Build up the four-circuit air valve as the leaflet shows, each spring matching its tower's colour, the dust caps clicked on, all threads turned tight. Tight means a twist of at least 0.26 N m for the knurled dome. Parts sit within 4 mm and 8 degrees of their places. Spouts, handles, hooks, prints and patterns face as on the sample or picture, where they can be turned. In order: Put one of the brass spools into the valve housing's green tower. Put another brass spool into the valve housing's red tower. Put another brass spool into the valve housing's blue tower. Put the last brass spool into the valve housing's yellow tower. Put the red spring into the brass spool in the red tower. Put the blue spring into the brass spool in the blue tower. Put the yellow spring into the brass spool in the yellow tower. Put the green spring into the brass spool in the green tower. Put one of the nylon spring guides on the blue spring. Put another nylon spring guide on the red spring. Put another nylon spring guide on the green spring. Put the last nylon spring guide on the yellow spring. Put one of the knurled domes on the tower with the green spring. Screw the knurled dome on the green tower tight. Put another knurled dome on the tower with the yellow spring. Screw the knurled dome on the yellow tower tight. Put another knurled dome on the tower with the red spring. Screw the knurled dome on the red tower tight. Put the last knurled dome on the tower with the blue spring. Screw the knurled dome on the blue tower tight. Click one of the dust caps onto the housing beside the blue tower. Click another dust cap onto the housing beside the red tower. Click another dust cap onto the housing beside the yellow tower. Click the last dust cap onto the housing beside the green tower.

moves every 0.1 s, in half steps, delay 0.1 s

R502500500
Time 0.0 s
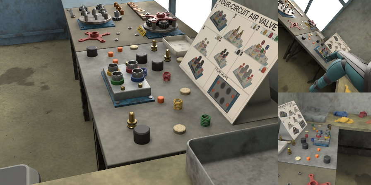C529 R373557495500600500596500528080t513490603i518589604m503590605e305534544

B502497500
B506491500
B512481499
B518471499
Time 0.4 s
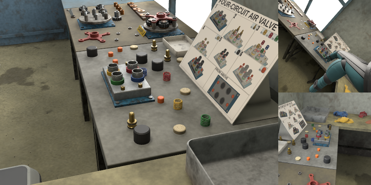C529 R375557493500600500596500528080t513490603i518589604m503590605e307534543

B523463499
B527457498
B531451498
B534446498
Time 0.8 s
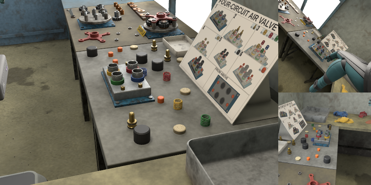C529 R390557479500600500596500528080t513490603i518589604m503590605e320534531

R505500497 B535444498
B535444498
B535445498
B533447498
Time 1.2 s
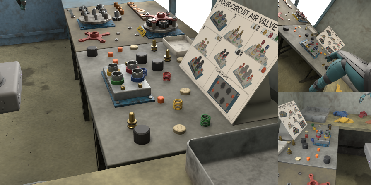C529 R411557460500600500596500527080t513490603i518589604m503590605e341534513

B530451498
B526458499
B522465499
B517473499
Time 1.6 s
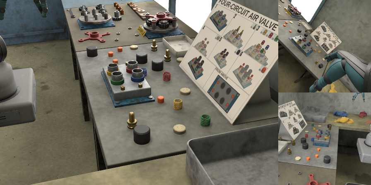C529 R429557443500600500596500527080t513490603i518589604m503590605e359534496

B511482499
B505492500
hold
hold
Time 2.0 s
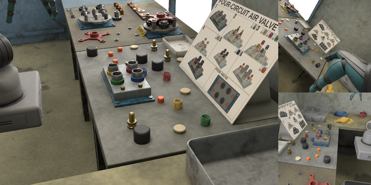C529 R434557438500600500596500526080t513490603i518589604m503590605e367534489

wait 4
Ri501500500
Ri502500500m501500500
Rm502500500
hold
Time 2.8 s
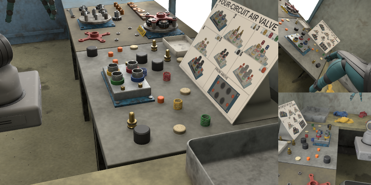C529 R434557438500600500596500526080t513490603i519589604m504590605e367534489

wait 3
Rt500501500i500496501m500498500
R504500501t500507501i500490501m500493500
Rt500512501i500486501m500488500
Rt500515501i500488500m500488500
Rt500512500i500489500m500488500
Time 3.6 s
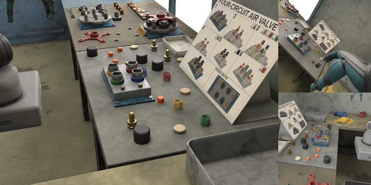C529 R434557438500600500596500526071t513496604i520579606m505583605e367534489

R502500500t500511500i500489500m500488500
Rt500506500i500496500m500488500
Rt500505500i500495500m500495500
Rt500504500m500496500
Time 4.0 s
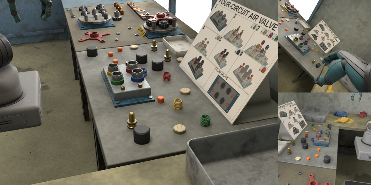C529 R434557438500600500596500526044t513510605i520566606m505567605e367534489

Rt500504500
R504500501i500497499m500497499
Rt501512498i500493499m500493498
Rt500501500i500501500m501500500
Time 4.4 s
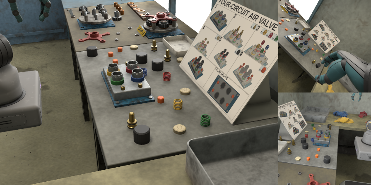C529 R434557438500600500596500526036t513514605i520563605m505563605e367534489

Rm500502501
hold
hold
hold
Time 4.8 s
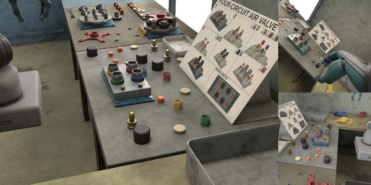C529 R434557438500600500596500526035t513516605i520564605m505563605e367534489

R509502498
R529514495500504502500
R567538489499512504500
R613568485499520506500
R653602487497528506500
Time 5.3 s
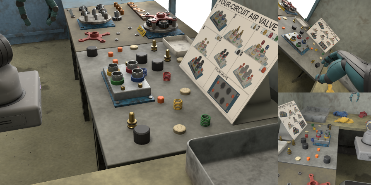C529 R440561437499600500597501523035t513516605i520564605m505563605e368533488

R680632498497532506500
R687654512496532501500
R677664530498530498500
R654660544499528494500
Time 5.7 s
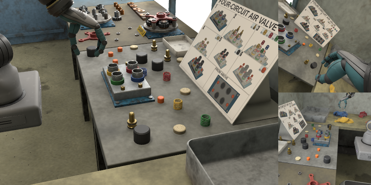C529 R469583437495600499600505505035t513516605i520564605m505563605e382532482

R623640550500522492500
R587608545502516490500
R551568532502510492500
R525534517
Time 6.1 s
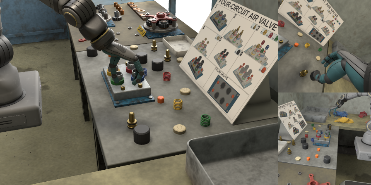C529 R489605444498600500600502493035t513516605i520564605m505563605e396533477

hold
hold
hold
hold
hold
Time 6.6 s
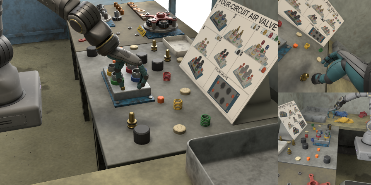C529 R491608446500600500600500492035t513516605i520564605m505563605e399534477

hold
R500504500
R500518500e500518500
R500534500e500534500
R500544500e498548500
R502540500e498544500
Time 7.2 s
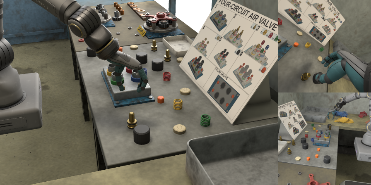C529 R491611446500600500600500492035t513516605i520564605m505563605e399536477

R502526500e500530500
hold
hold
hold
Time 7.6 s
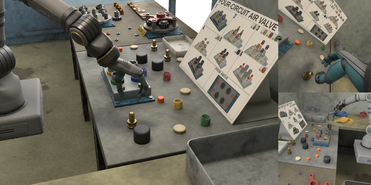C529 R491615446500600500600500492035t513516605i520564605m505563605e398542477

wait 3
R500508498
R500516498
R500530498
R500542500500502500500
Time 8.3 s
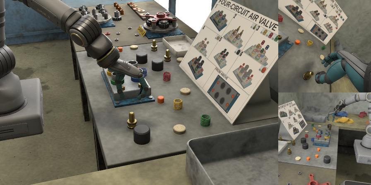C529 R491617446500600500600500492035t513516605i520564605m505563605e399542477

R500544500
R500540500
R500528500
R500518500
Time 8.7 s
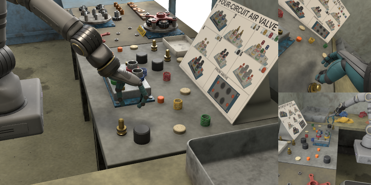C529 R491623446500600500600500491035t513516605i520564605m505563605e401543476

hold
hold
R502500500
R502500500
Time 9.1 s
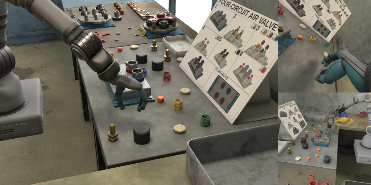C529 R491626446500600500600500491035t513516605i520564605m505563605e402543476

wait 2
R495500495500506500500
R488500488500514500500
R475500473500524500500
R463498458500532500500
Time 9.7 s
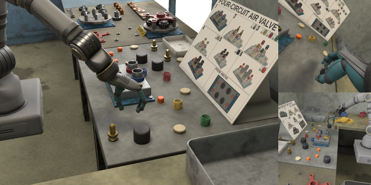C529 R490626444500600500599500486035t513516605i520564605m505563605e401543476

R453500446500536500500
R452500444500538500500
R457500451500532502500
R467500461500526502500
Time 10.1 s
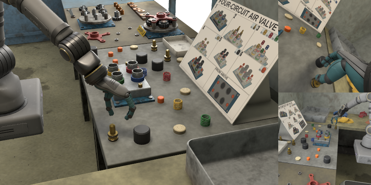C529 R482626436500600500594500466035t513516605i520564605m505563605e398542477

R478500475
R489500486500508500500
R495500493
hold
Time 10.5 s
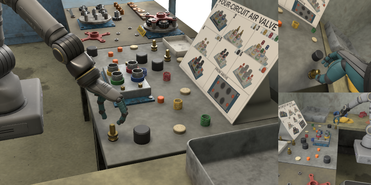C529 R478626432500600500591500458035t513516605i520564605m505563605e396541477

hold
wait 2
R500510498t500506500i500495500m500495500
R501520496
R501528496t500506500i500495500m500495500
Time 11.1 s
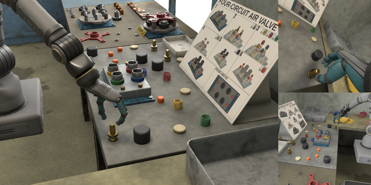C529 R478626431500600500591500458033t513517605i520563605m505562605e396541477

R500528498t500505500i500495500m500495500
R500522500t500504500i500495500m500495500
R502516500t500504500i500495500m500495500
Rt500504500i500495500m500495500
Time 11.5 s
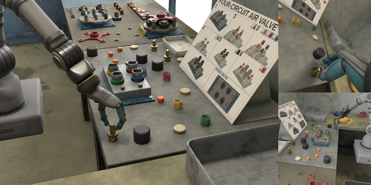C529 R478631431500600500591500458019t513524605i520556605m505555605e398542476

Rt500505500i500495500m500495500
Rt500505500i500494500m500495500
R500500500t500500499i500499500m500494500
Rt500503499i500498499m500499499
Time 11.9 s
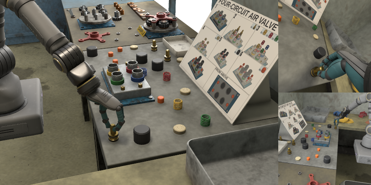C529 R478632431500600500591500458011t513527605i520551606m505550606e398542476

Rt501509497i499496498m500498498
Rt501514496i499494498m500496497
Rt501512497m500496498
hold
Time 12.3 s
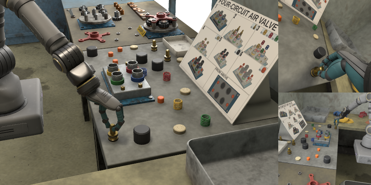C529 R478632431500600500591500458009t513528604i520550605m505549605e398542476

hold
R502492500i499493498m500495498
R502482502t501511496
R500460508500492500500t501512496
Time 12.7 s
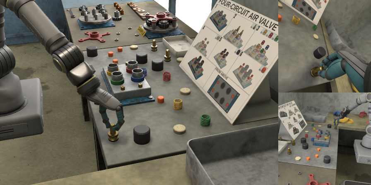C529 R478632431500600500591500458009t513528605i520550606m506549605e398542476

R500442520500486500500
R501430547500474500500t502512496
R501430578500466500500t502513495i498492497m499494497
R500440604500460500500t502514495
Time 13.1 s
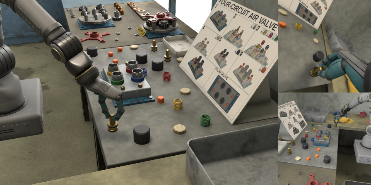C529 R478623434500600500593500464008t513528604i521550606m506549605e393541478

R501454622500458500500
R501468631500458502500
R500476635500458502500
R500480636500458500500
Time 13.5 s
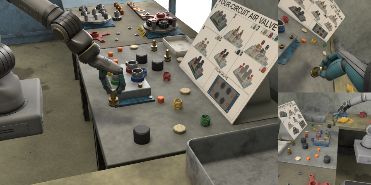C529 R478615453500600499599500487008t513529604i520550606m505549605e384540482

R500480636502458500500
R500482635502458500500
R502484629502456500500
R502488618502456500500
